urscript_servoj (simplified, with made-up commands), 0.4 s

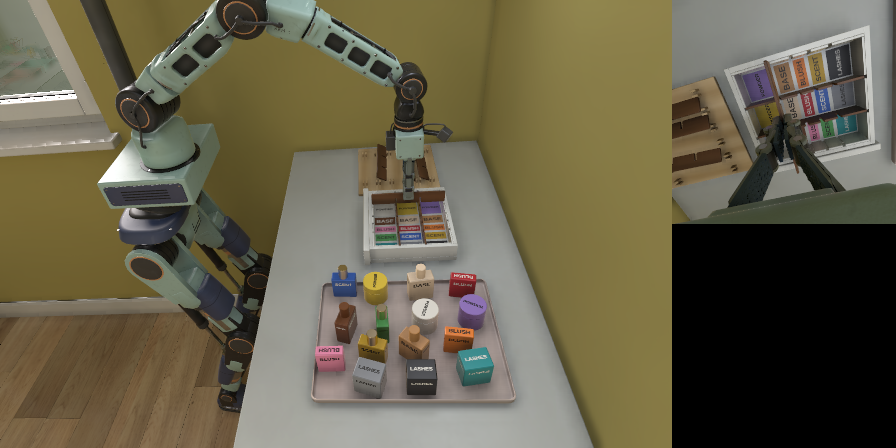R joints 15 51 17 78 -17 53 7, 622 -47 914, 0 0 -100, -1 -100 0, 3. Torso joints 397. Base. Camera 548 -939 1589, -10 75 -65, 99 4 -10
servoj([0.2653, 0.8831, 0.3044, 1.3680, -0.2978, 0.9321, 0.1169])
rq_move(250)
set_torso([0.397])
set_base([0.000, 0.000, 0.0000])

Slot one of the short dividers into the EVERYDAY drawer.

servoj([0.2614, 0.8993, 0.3003, 1.3657, -0.3010, 0.9180, 0.1181])
rq_move(255)
